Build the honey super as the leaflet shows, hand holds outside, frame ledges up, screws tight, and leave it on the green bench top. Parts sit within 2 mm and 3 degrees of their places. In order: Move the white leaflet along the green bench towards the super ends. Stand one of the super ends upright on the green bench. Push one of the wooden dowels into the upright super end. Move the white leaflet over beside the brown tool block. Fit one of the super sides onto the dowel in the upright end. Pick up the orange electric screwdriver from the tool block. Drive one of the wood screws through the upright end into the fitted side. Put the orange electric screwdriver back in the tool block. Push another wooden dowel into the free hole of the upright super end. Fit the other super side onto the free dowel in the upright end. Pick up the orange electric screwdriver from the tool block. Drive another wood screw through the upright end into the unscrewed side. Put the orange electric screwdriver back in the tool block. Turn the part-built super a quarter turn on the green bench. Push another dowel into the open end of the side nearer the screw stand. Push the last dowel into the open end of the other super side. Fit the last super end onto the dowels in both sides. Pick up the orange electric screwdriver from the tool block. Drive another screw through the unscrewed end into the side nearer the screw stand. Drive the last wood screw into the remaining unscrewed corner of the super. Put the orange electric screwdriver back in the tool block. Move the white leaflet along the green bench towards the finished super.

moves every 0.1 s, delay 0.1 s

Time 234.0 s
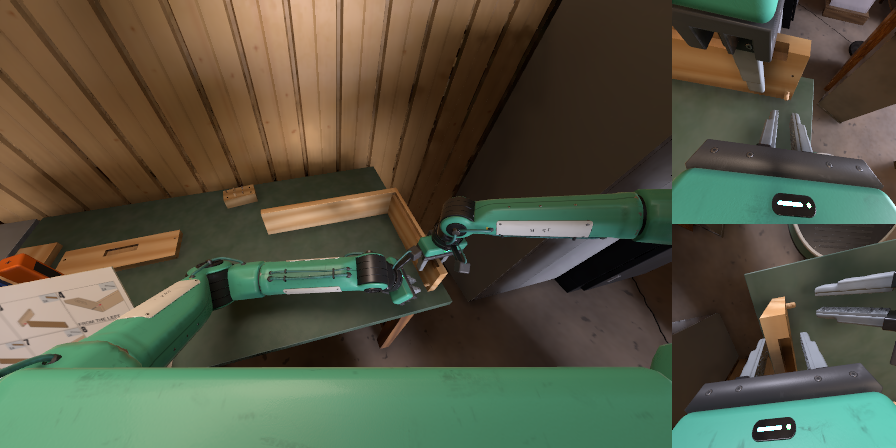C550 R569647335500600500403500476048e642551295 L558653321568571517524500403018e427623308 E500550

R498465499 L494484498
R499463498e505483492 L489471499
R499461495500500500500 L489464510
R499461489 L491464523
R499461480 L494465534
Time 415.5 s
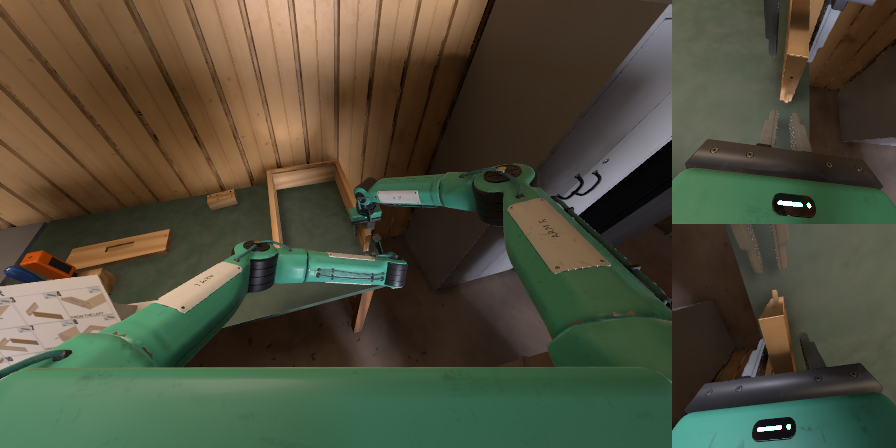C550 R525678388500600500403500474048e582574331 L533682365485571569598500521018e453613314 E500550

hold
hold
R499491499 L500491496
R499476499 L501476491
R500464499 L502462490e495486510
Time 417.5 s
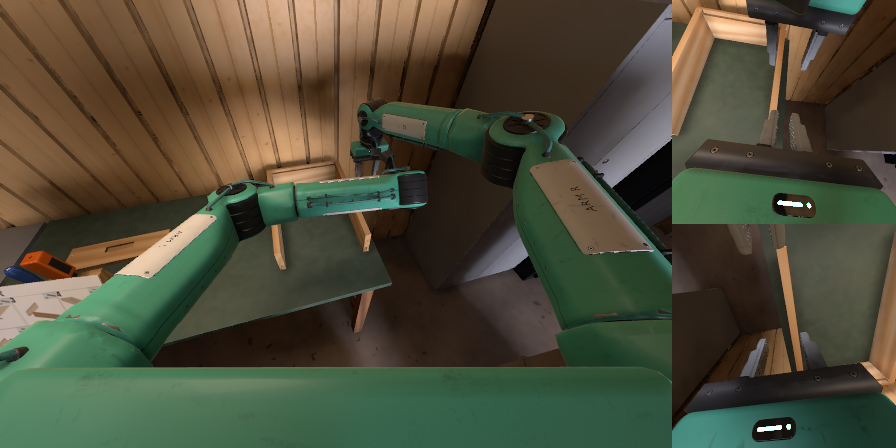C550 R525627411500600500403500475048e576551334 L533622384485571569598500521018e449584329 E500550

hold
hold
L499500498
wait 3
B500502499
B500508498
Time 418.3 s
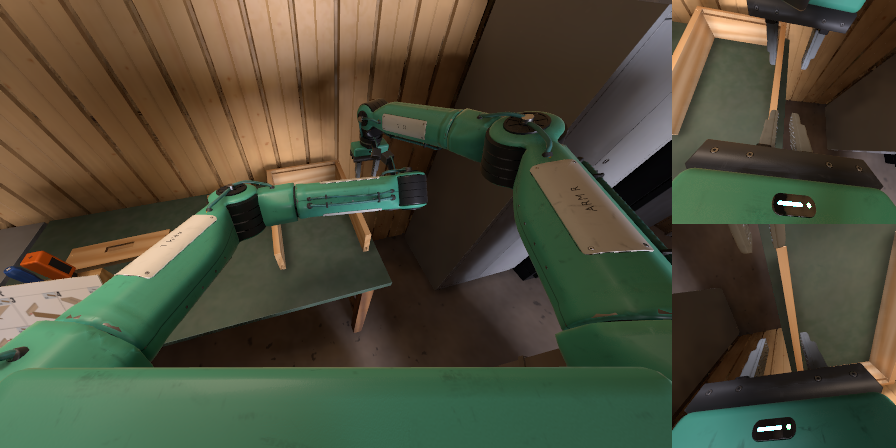C550 R525627411500600500403500475048e576551334 L533622383485571569598500521018e449584329 E500550

B501516495
B502525492
B503533490
B503541488
B504549485
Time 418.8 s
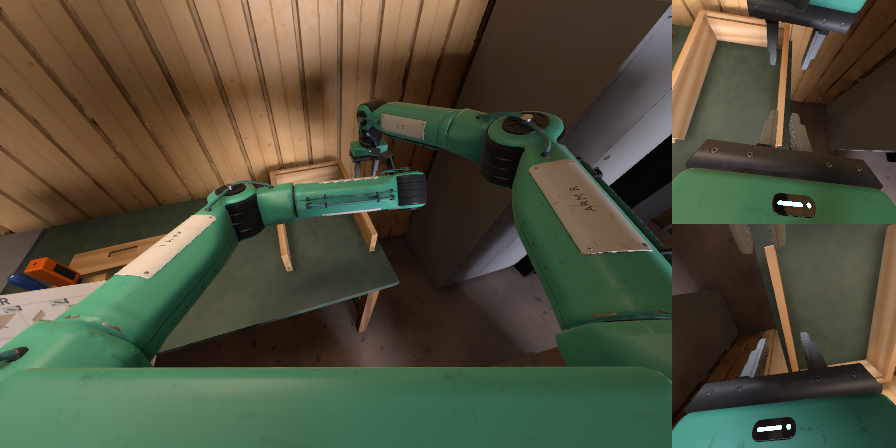C550 R525627411500600500403500475048e577551334 L533622384485571569598500521018e450584329 E500550

B505555483
B505560481
B506565480
B506568479
B506571478
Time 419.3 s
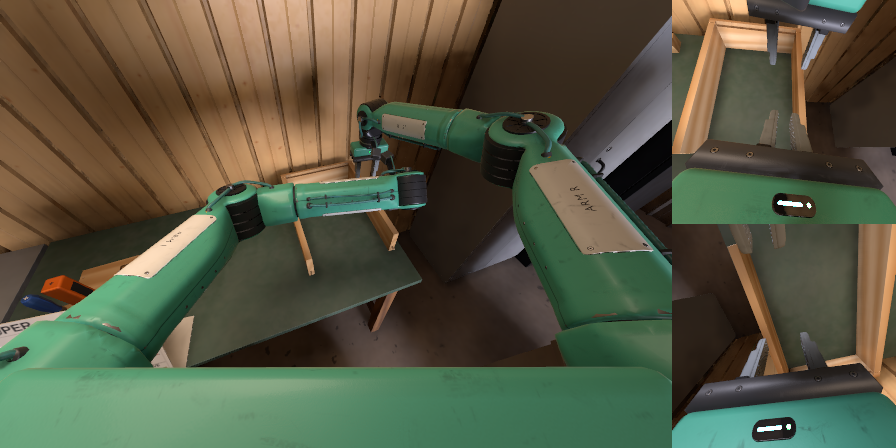C550 R525627411500600500403500475048e578551334 L533622384485571569598500521018e451584329 E500550

B506572478
B507572478
B507571478
B506569479
B505565480
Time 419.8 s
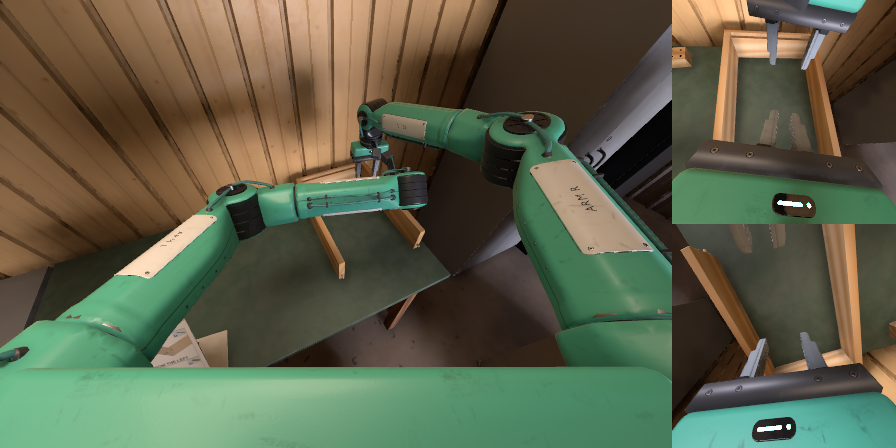C550 R526627411500600500403500475048e579551334 L534622384485571569598500521018e452584329 E500550

B505562481
B505557483
L501499499 B505552484
B504544486
B503538488
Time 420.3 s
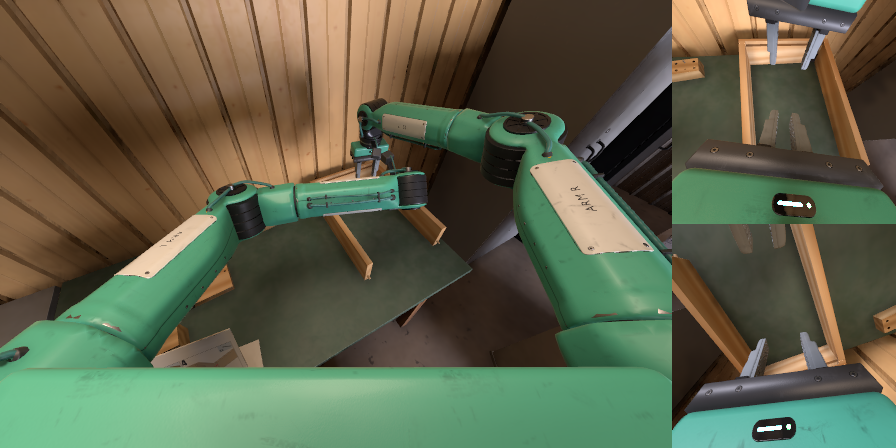C550 R526627411500600500403500475048e579551334 L534622384486571569598500521018e452584329 E500550

B502529491
B502521494
B501512496
hold
hold
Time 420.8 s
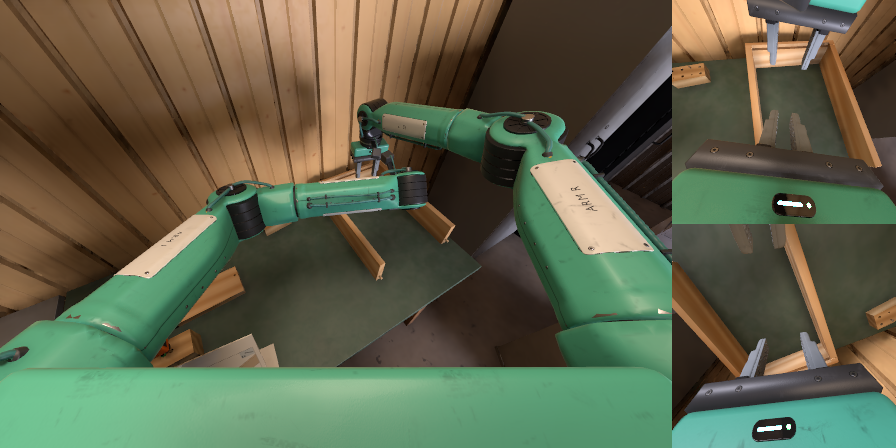C550 R526627411500600500403500475048e578551334 L534622383486571569598500520018e450584329 E500550

hold
hold
hold
L477504491497503502509
L457510483493507505519
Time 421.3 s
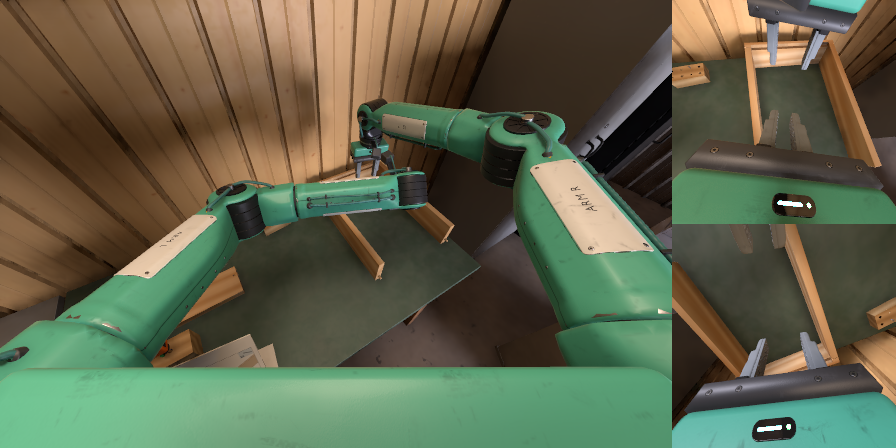C550 R525627411500600500403500475048e576551334 L533622383486571569598500520019e449584329 E500550

L447513479491508506500e446504500
L448512478491508505509e447502497
L448511478491509505500e446502494
L448511479491509505509e447501491
L448511479492509505500e448499489
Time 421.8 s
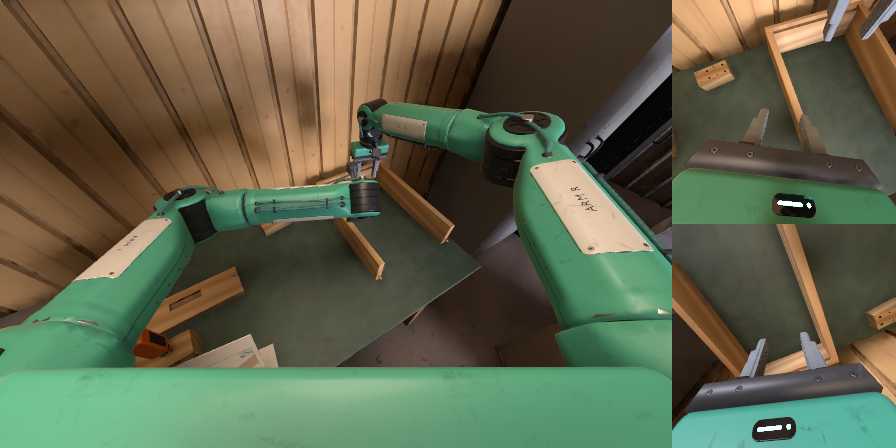C550 R526627411500600500403500475048e577551334 L504629372489581558599513502055e417586327 E500550

L449511479492509505509e449498486
L448511478491509505500e449497483
L448510478491509505509e450496480
L448511478491509504500e450494477
L450511479492509504509e452492475
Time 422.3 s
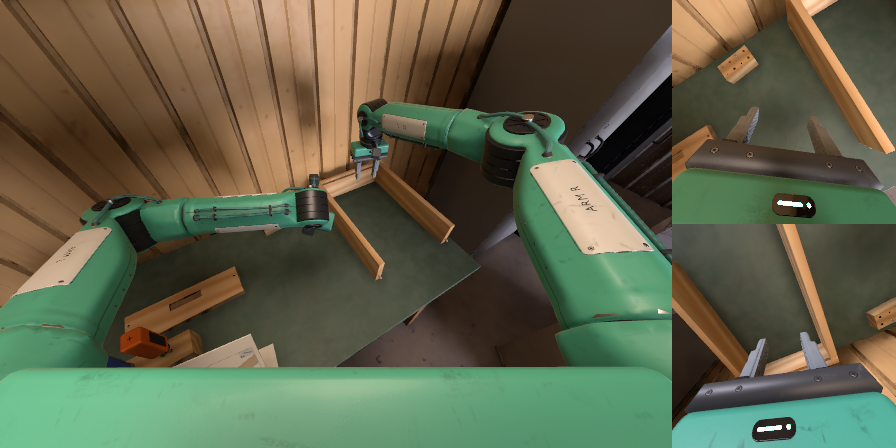C550 R526627411500600500403500475048e577551334 L480635362490587549597519484073e396585320 E500550

L449510479492509504500e453491472
L449510478491510504510e455489470
L450510479492510503500
L450510479492510503509
L449511478492510503500
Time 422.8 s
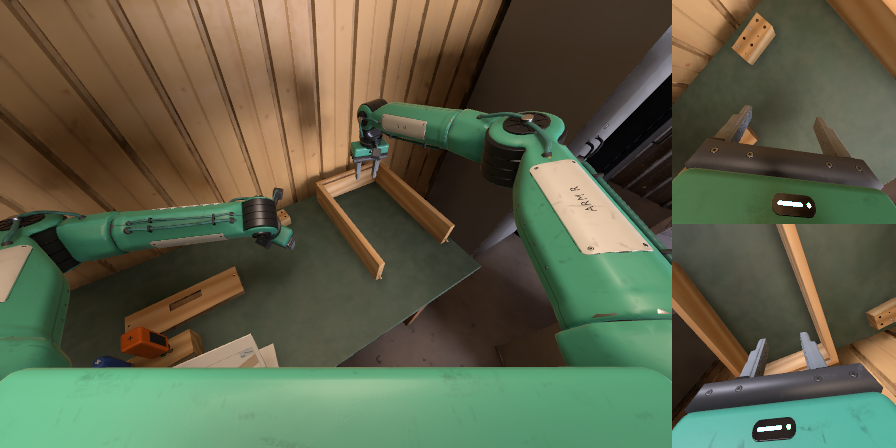C550 R526627411500600500403500475048e577551334 L450642351493593536590521462101e366579300 E500550

L450510478492510502509
L450511479492510502500
L450511479492511502500e471484460
L451512479492511502500e475485461
L451512479492510501500e478485461
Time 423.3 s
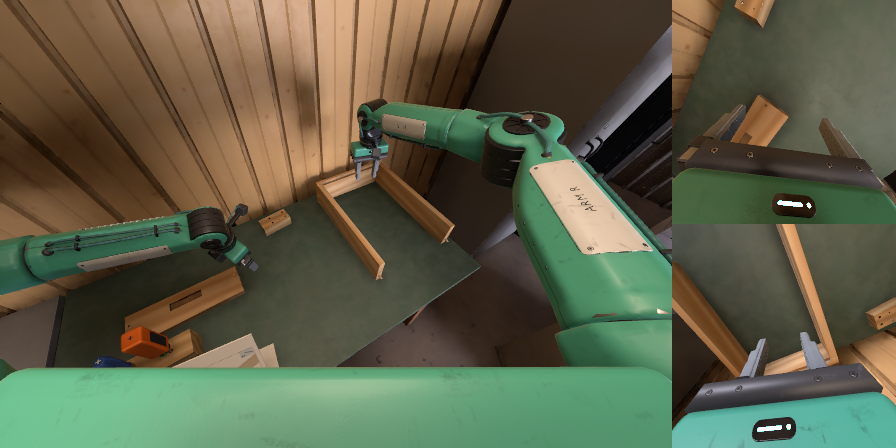C550 R526627411500600500403500475048e577551334 L423648340496597524580518442110e349572278 E500550

L451512479492510501500
L452512479493511501500
L452514479493511501500
L451516478492511500500
L452517479492511500500
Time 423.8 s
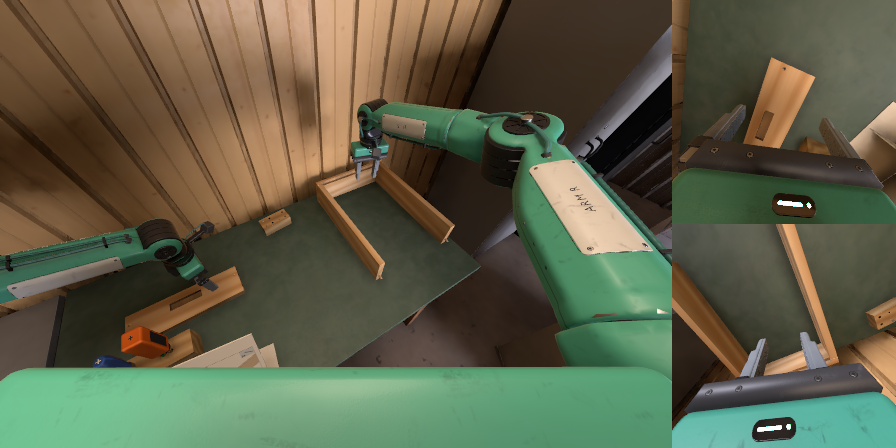C550 R526627411500600500403500475048e577551334 L397656330498599511567509426110e341565258 E500550

L453519480493511500500
L457524480493510499500
L463527483494509499500
L477532489496506500500
L491533495
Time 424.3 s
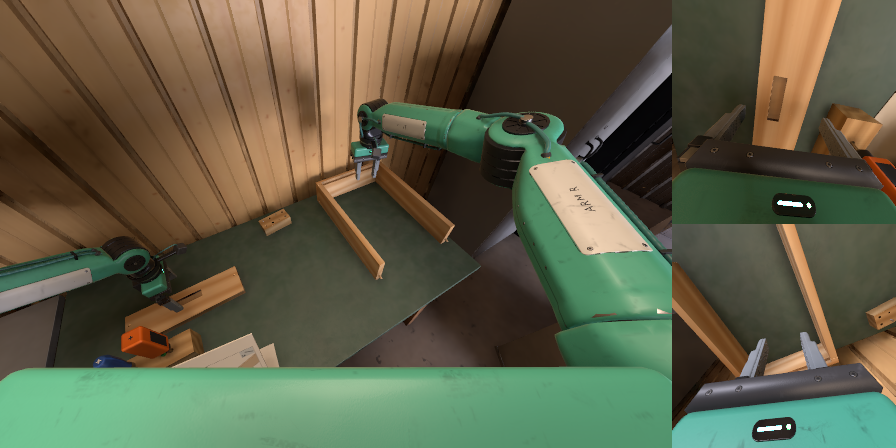C550 R526627411500600500403500475048e577552334 L377668322501600500554500416110e340563251 E500550

L500525499
L502513499
L501503499
L501500498
hold
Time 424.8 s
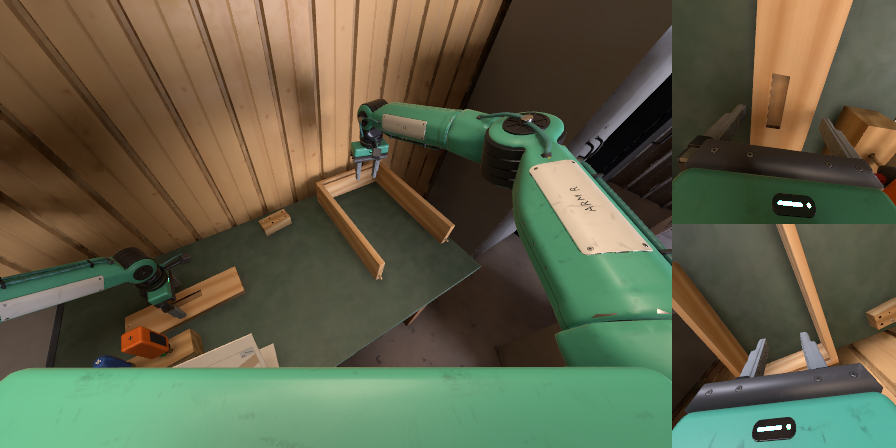C550 R526627411500600500403500475048e577551334 L376677321500600500553500415110e341567254 E500550

hold
hold
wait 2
L503498500
hold
L502498500
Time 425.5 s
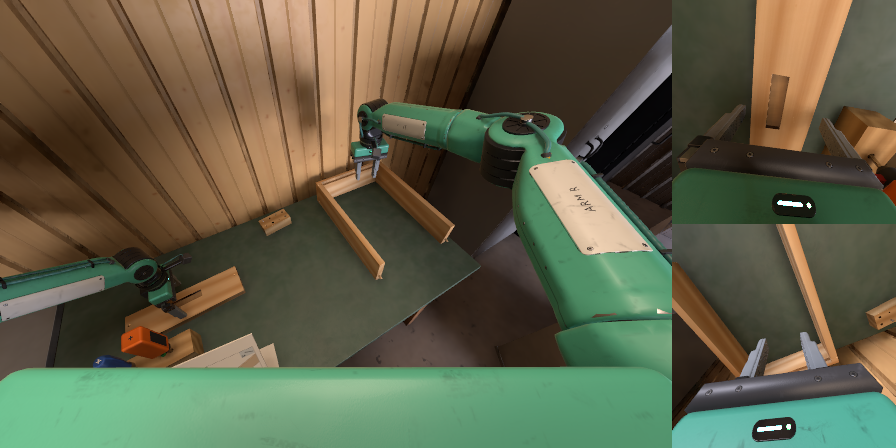C550 R526627411500600500403500475048e577551334 L376677321500600500553500415110e341567254 E500550

hold
hold
L501509501497500498500e503504512
L501519502495500496500e506510520
L501521503496500497500
L500515500498500499500
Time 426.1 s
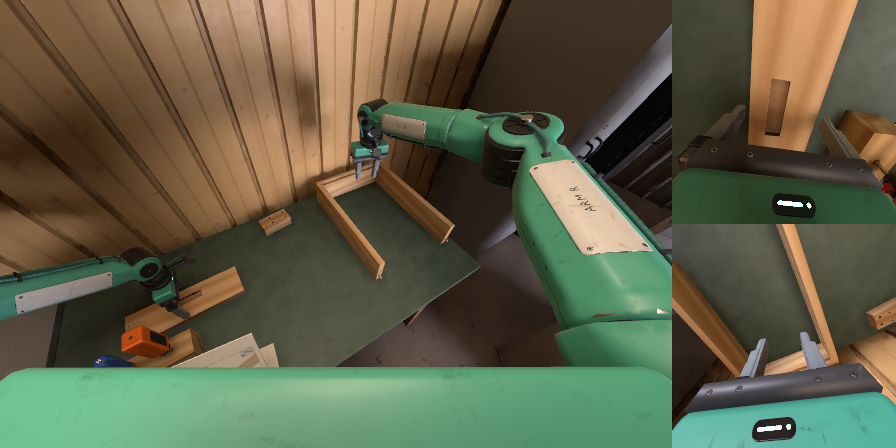C550 R526627411500600500403500475048e577551334 L376683322504600495553494416110e342569258 E500550

L501507497
L503501495
L503499496502500501500
L502500498503500502500
L501501499504500503500
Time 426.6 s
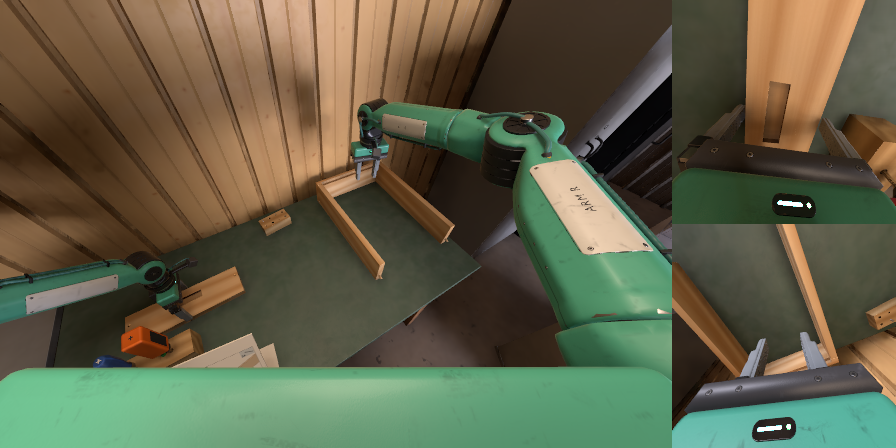C550 R526627411500600500403500475048e577551334 L377686322503600496553495415110e343571260 E500550

L501502499504500503500
L501504499
L501507499
L501510499
L500511499
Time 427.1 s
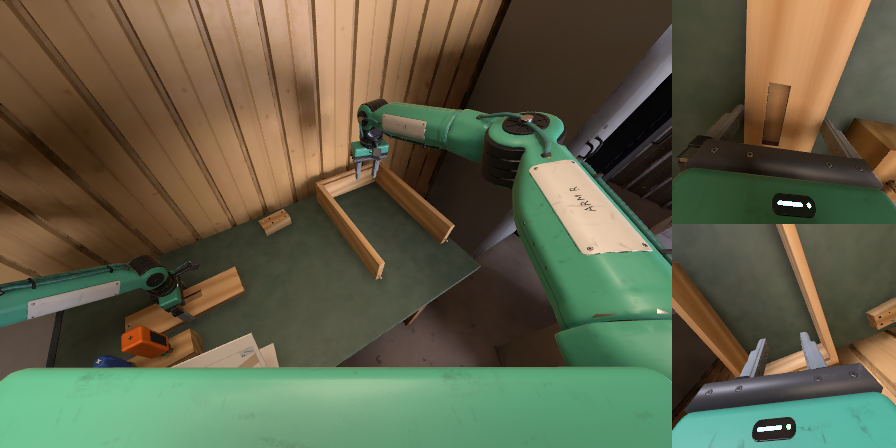C550 R526627411500600500403500475048e577552335 L377688322500600500553500415110e342572260 E500550

L500509499
hold
hold
hold
hold
R500498495499507502500 L501499499500500500490
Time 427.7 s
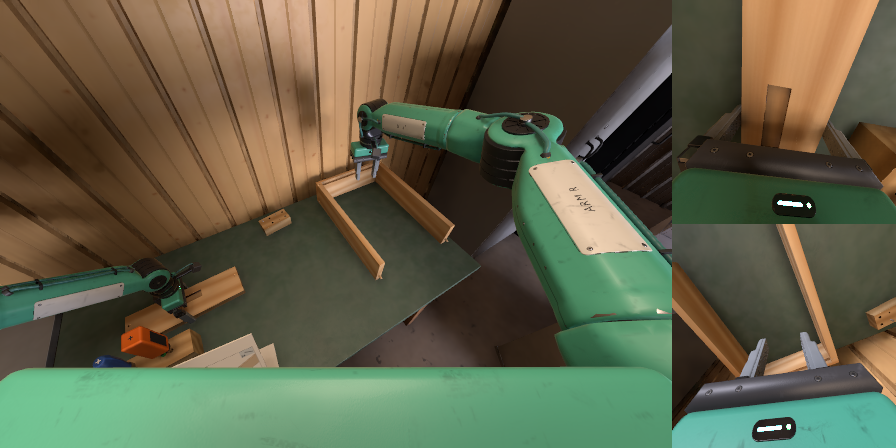C550 R526627411500600500403500475048e577552334 L377691322500600500553500415110e343573261 E500550

R499498491498515504500 L501499499500500500490
R498498490497518506500 L501499499500500500490
R498498490497518506503 L501496499
R498498490497518505500 L501486499
R498498490496518505500 L502474500
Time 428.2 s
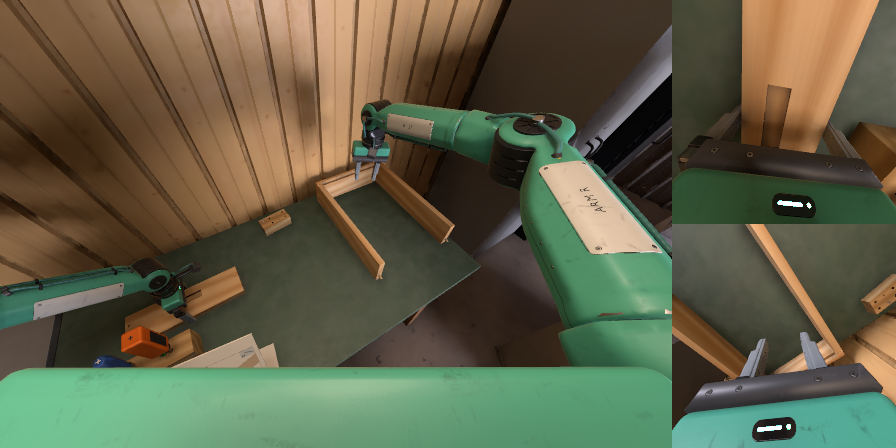C550 R525627408493600497400493498049e581552334 L377691321500600500553500415110e343573260 E500550

R498497489496518505500 L504465500501502500500
R498498489495517505500 L510461501501504499500
R498497490495517505500 L522463504501509497500
R498498490495517505500 L534469507502515495500
R498498491495517505500 L541473509503518495500
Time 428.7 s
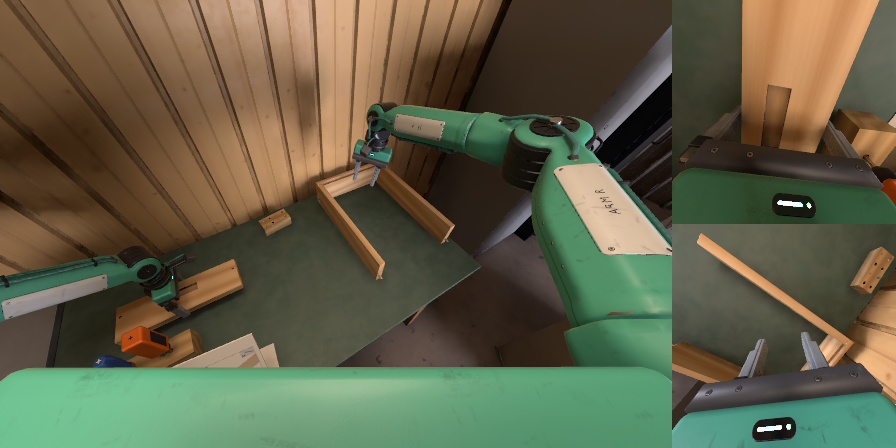C550 R523626403482598493407485534051e588552332 L383673323503600501545500411109e341567255 E500550

R498499490494518504503 L544476508503518495500e503499514
R498498490493517504500 L545477509503518495500
R498498490493517504500 L546479509504518495500
R498497490493517504500 L547480509504518495500
R497497489493517504500 L546481508504518495500
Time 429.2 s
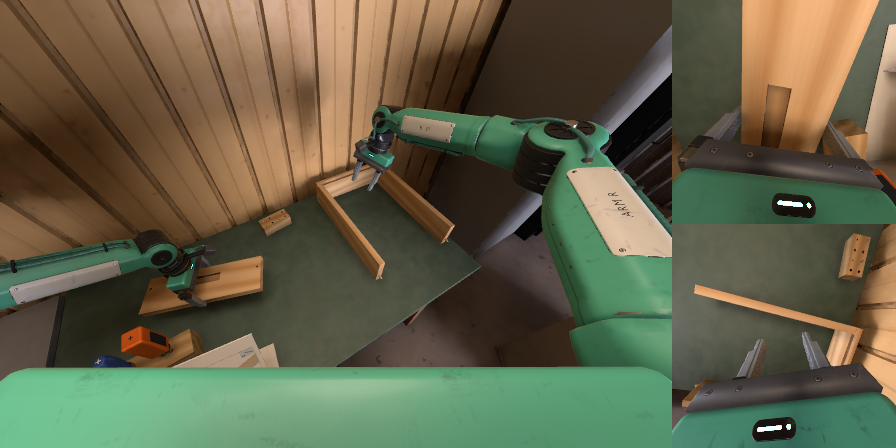C550 R521625399473596490422485561054e592553331 L403663327512599504516502401109e342567261 E500550

R498498490492517504500 L546482509505517495500
R499498490492517504500 L547483509506517496500
R498498490492516504500e504499499 L547483509506518496500e513506529
R498497490491516503503 L547483509506518496500e513502530
R498497490491516503500 L547483509506517496500
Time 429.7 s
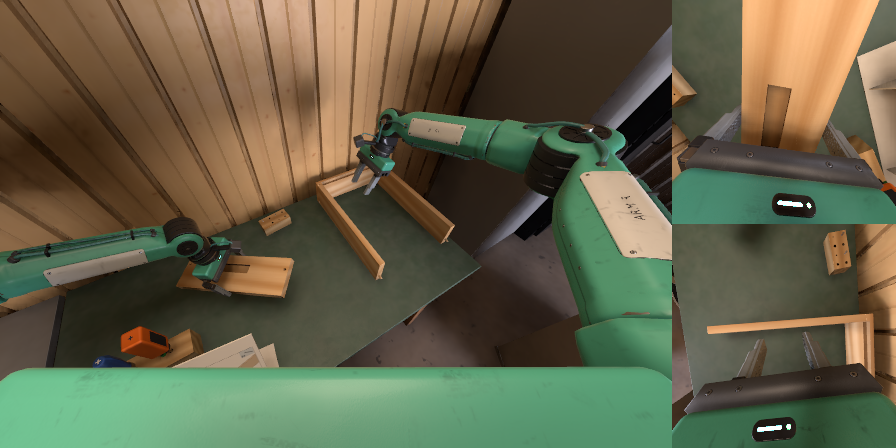C550 R519624393462591486448492585054e597552329 L430654333522597508480513403109e348570276 E500550

R498497490491516503500 L546484509507517496500
R498497490490515503500 L546484509507517496500
R498497490490515503500 L547484509507517496500
R498498490490516503500 L547484509508517496500
R498498490489516503500 L547484508508517497500
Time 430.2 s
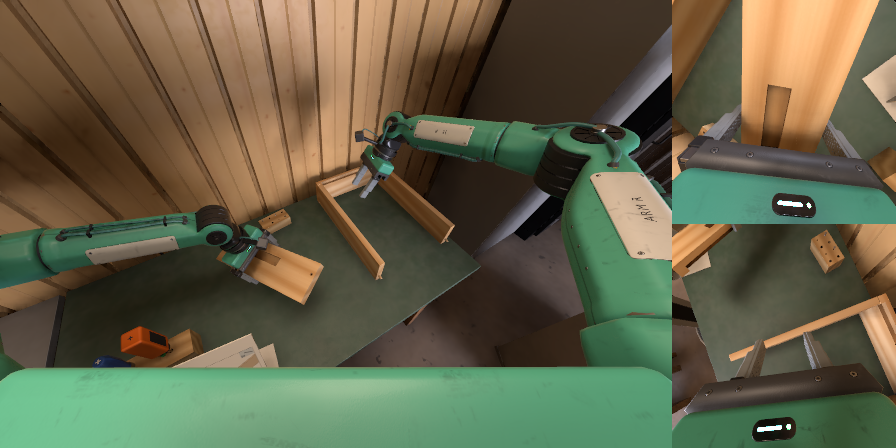C550 R518623389453586483475506597057e602553327 L454646338532594511452526416109e357573291 E500550

R497497489488515503500 L547484508509516497500e525502531
R498497490489514502500 L547484509509516497500e525501530
R498497490489514502500 L547484509509517497500e526501529
R497497490488514502500 L546484509509516497500e528501528
R497497490488514502500 L545483509510515497500
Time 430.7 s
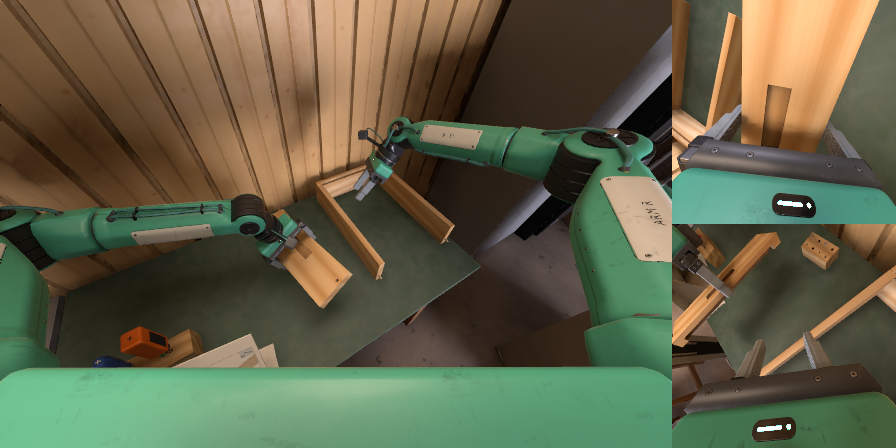C550 R516623385445581480499524597057e605554326 L477640343540591514432540438109e368574304 E500550

R498497490488514502500 L545482508510515497500
R498497490487514502500 L545482508510516497500
R497497490487513502500 L541483507510514498500
R497497490487513501500 L526488505506509498500
R497497490486513501500 L509494500502503499500
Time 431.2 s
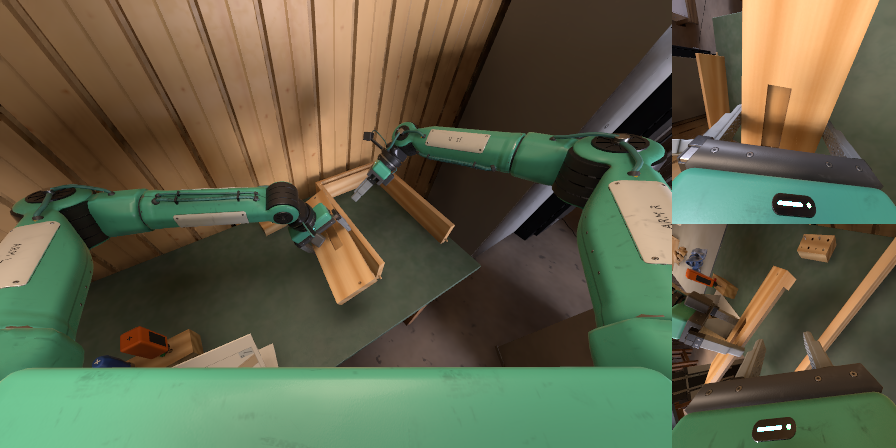C550 R514621379436573476524548584057e608555324 L502631348549585518420552470109e384574317 E500550

R496496490486512501500
R495496490486512501500e501502499 L498498498e500500500
R497497491486512501500e501501499 Le502498501
R498497491486512502500e502502500
R498497490485511501500e502504499
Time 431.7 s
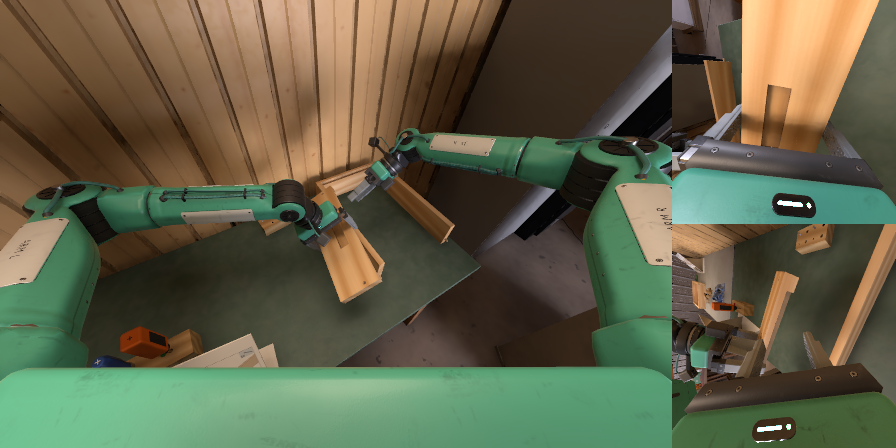C550 R513620375429565474540568561057e611555322 L502630348550585518420553470109e385574318 E500550

R497497490485511501500e502506499
R497496491485510501500e501503499
R497497490485510501500
R497497490484510501500
R497498490485510500500
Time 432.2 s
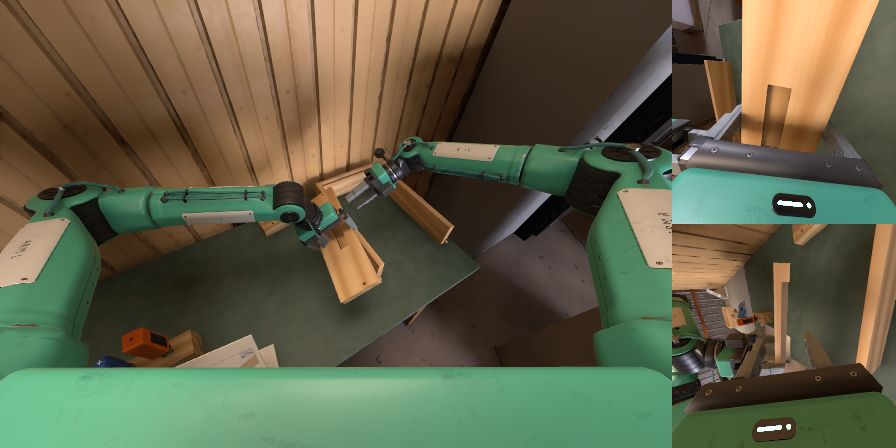C550 R511621371423557471548581535057e613558321 L502632348550585518420553470109e385574317 E500550

R498497494491506500500
R499498497497502500500
hold
hold
hold
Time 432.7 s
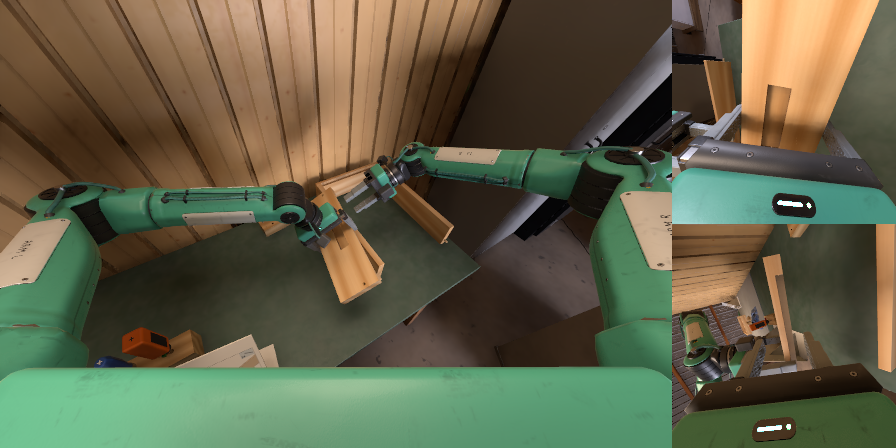C550 R510620369420553471550585518057e614558321 L502632348549585518420553470109e385574317 E500550

hold
hold
L499499498
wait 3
R489508494
R478517490
R470522488499500501500 L499498499
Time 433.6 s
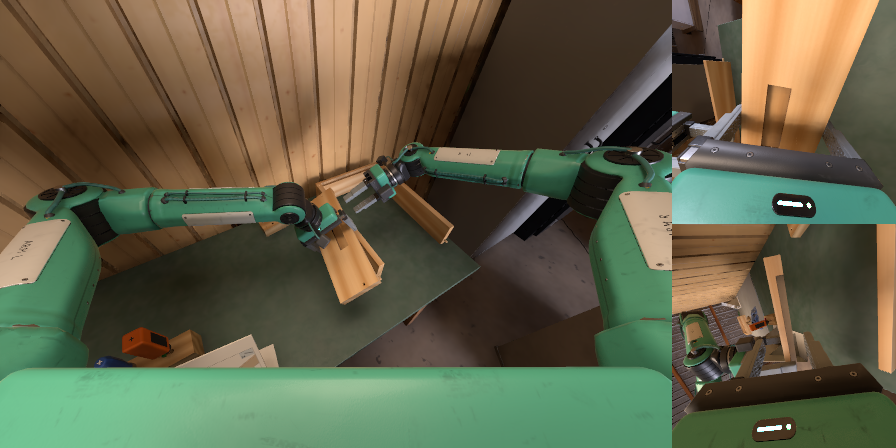C550 R507623368420553471550585518057e612560322 L502632348549585518420553470109e384575317 E500550

R468520488
R472518488500500500500
R477513490
R488507494
hold
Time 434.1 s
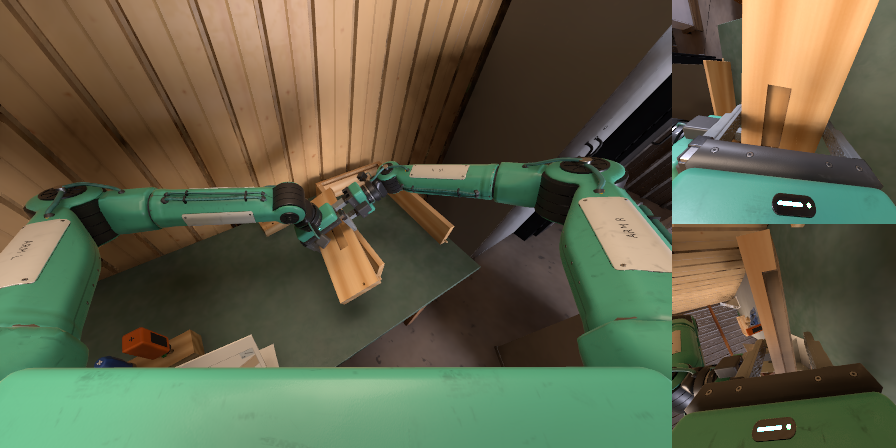C550 R494632363420552470549585517057e605566325 L502632348550585518420553470109e385574317 E500550

R501499499
R501499498500500500460
R500499498500500500460
R500499499500500500460
R500499499501500500469
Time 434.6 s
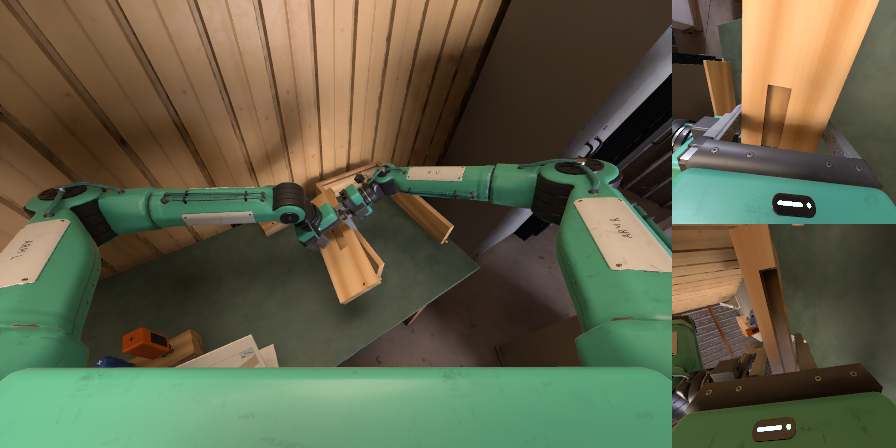C550 R493633362420552470549585517022e605566325 L502632348549585518420552470109e385574317 E500550

hold
hold
R500499499500500500500
hold
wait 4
L500499498500500500510
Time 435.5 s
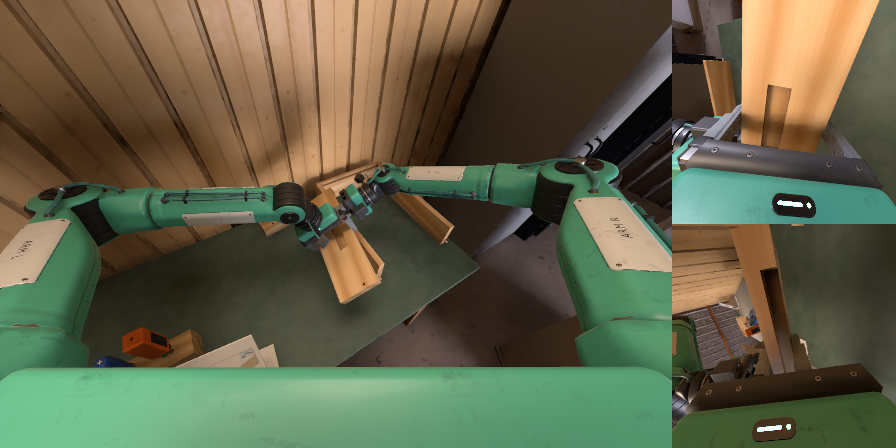C550 R493633362420553470550585518022e604566325 L502632348549585518420552470109e385574317 E500550

hold
L498496498
L495490497
L491483495
L488477494
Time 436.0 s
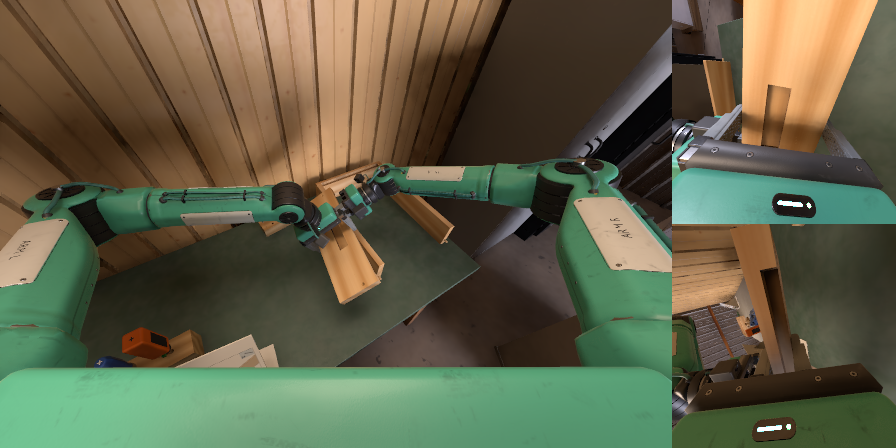C550 R493632362420552470549585517022e604566325 L501631348549585518420552470110e384574317 E500550

L484470493
L479462492
L482468492500500500500
L491484495
hold
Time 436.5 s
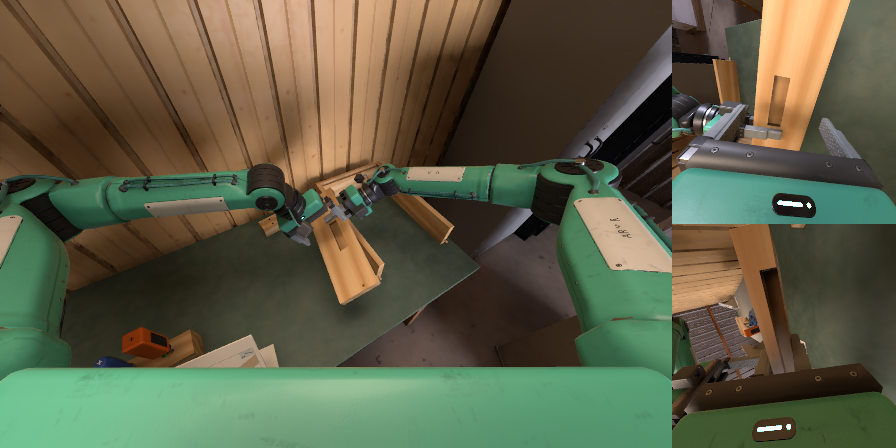C550 R493633363420553471549585519022e605566325 L493616345550585518420553470110e375566312 E500550

hold
hold
hold
hold
hold
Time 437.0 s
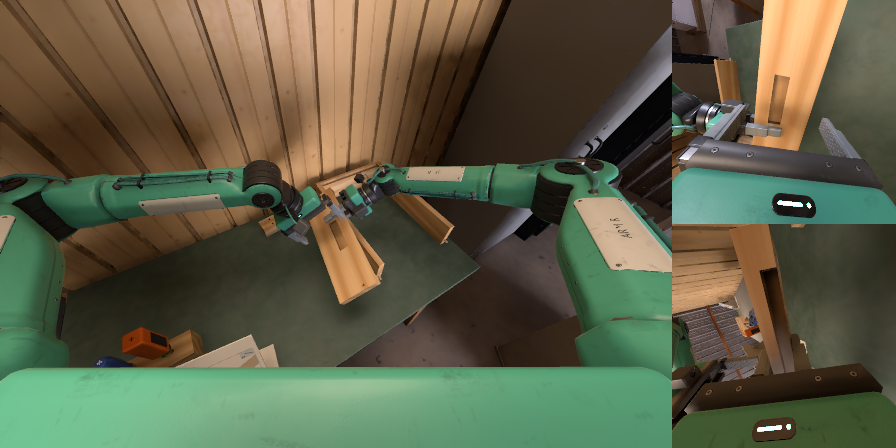C550 R493633362420553471549585518022e605566325 L493616345550585518420553470110e375566312 E500550

hold
B500497499
B501488495
B502474489
B502461484
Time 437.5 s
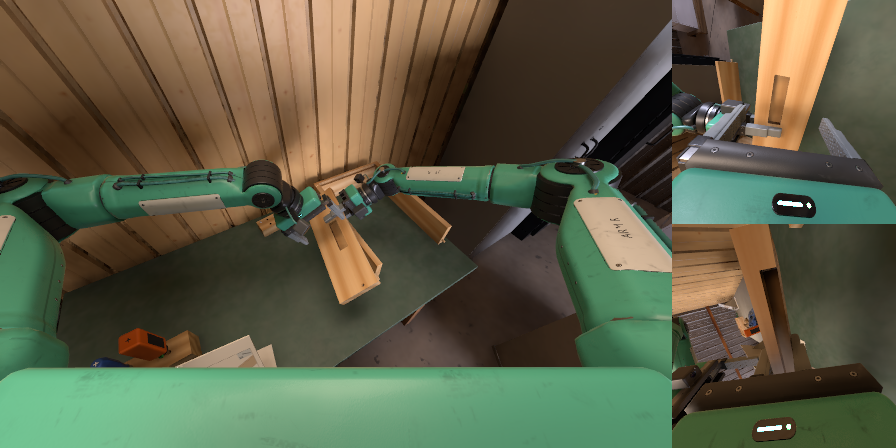C550 R494633363421553471550585518022e605566326 L494616345550585518421553470110e376566312 E500550

R509497499 B502450479
B502442476
B503437474
B503437474
L497499498 B502438474
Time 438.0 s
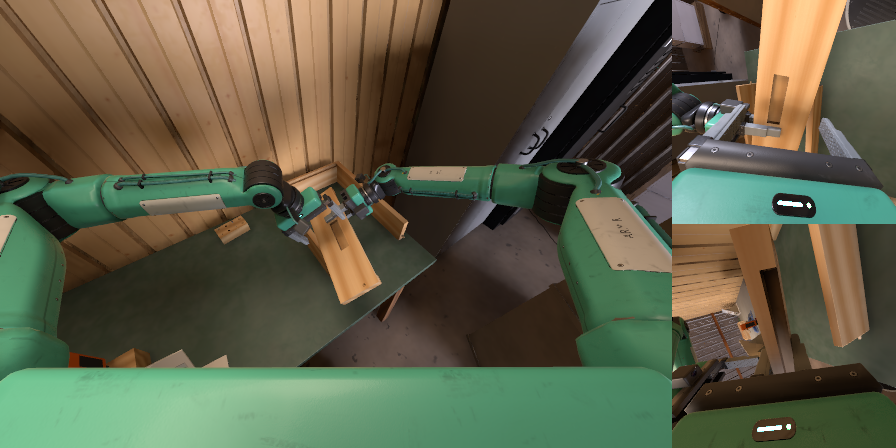C550 R493633362420553471549585518022e600566326 L493616345549585518420553470110e370566311 E500550

R499498499498500500500 B502444476
B502453480
R498498498 B502464484
B501477490
hold
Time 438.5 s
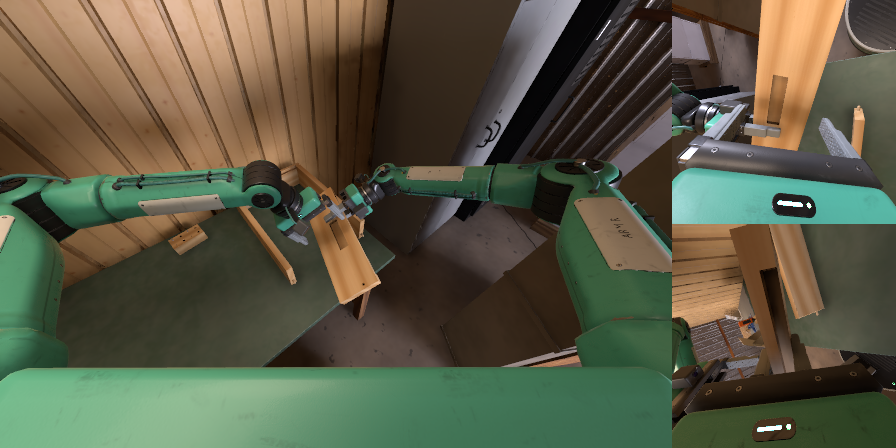C550 R492633362420552470549585517022e601566325 L492616344549585518420552470110e371566311 E500550

hold
hold
hold
hold
hold
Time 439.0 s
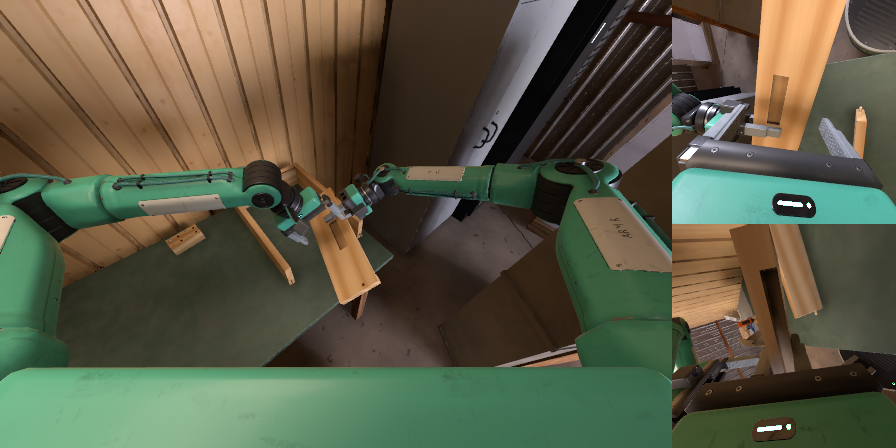C550 R493633362420552470549585518022e605566325 L493616345550585518420553470110e375566312 E500550

hold
hold
R499499497500499500500 L497497501
R500501491506496498500 L487487513
R500504484512493497500 L477476527
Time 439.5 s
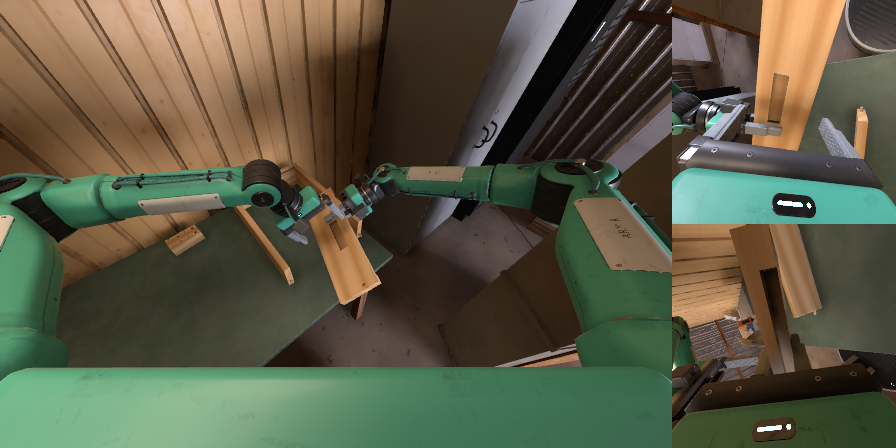C550 R493633361421554470550584522022e605566325 L491614347550585518420553470110e374565311 E500550

R500505480514491497500 L471470533
R499506479514490496500 L470469534
R499505480514489496500 L469469535
R499505481513489496500 L470470534
R499506480513489495500 L471469534
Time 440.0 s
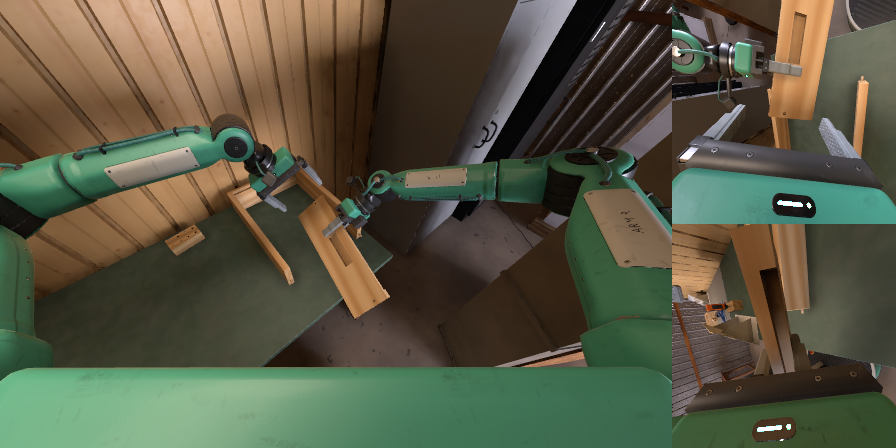C550 R493637352430567474547570553022e605560325 L475599366550585518420553470110e368558307 E500550

R500506480513489495500 L474472531e500488501
R500506480512488495500 L484483518
R499506480512488495500e486484506 L495493506
R498506481512488495500e485482506
R499507481512487495500e483480506 L501499498
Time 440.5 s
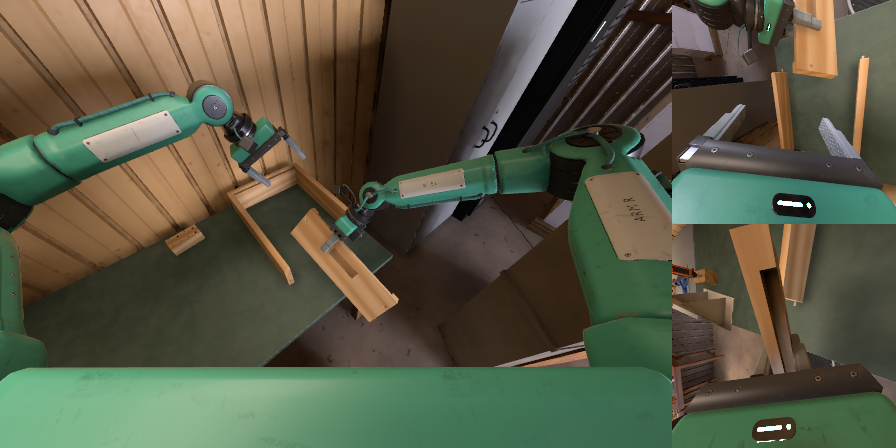C550 R492641343440577478539552576022e602553327 L468591374550585518420553471110e368555306 E500550

R499508481511487494500e481482506
R498507482511487494500
R498509482510486494500
R498510483510486494500
R497510484510486494500
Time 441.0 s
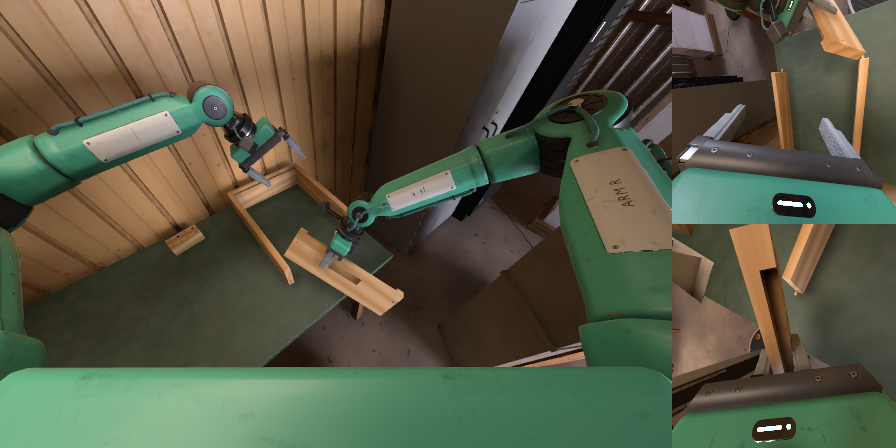C550 R491646334453586482521531593022e591543330 L468591374550585518420553470110e368555306 E500550

R496511486510485494500e471490505
R496513488509485493500e475500505
R496515492509486493500e479510505
R495515498509485493500e485517505
R496515504508485493500e487524505
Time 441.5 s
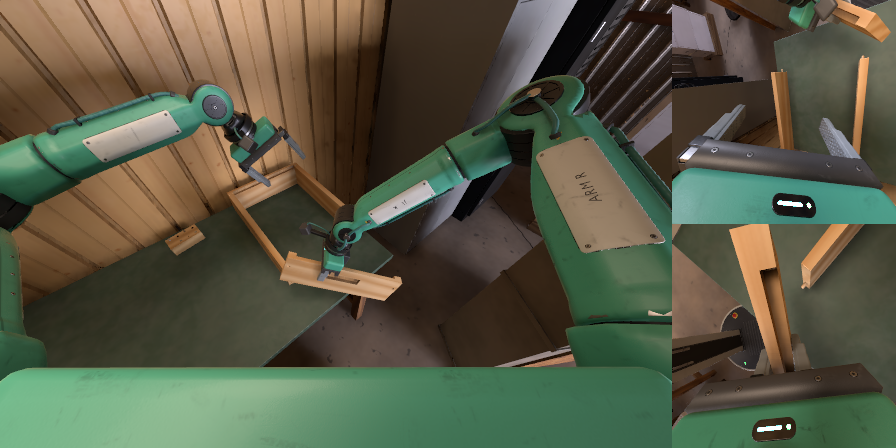C550 R488654329467594487496512599022e577539333 L468591374550585518420553470110e368555306 E500550

R497514510507485493500e489523504
R498512512506485493500e486517503
R499511514506484493500e481512502
R499509515507484493500e481505501
R500508516506484492500
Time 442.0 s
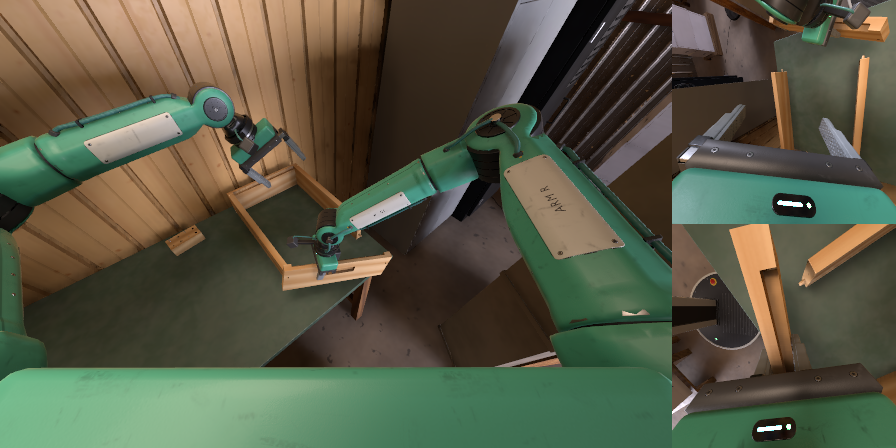C550 R486662335482598492468502595022e569549335 L468591374550585518420553470110e368554306 E500550

R501507517505484492500
R502507517505484492500
R502508516505485492500e485513501
R502514515504487493500e490522500
R502522510503491495500e492526499
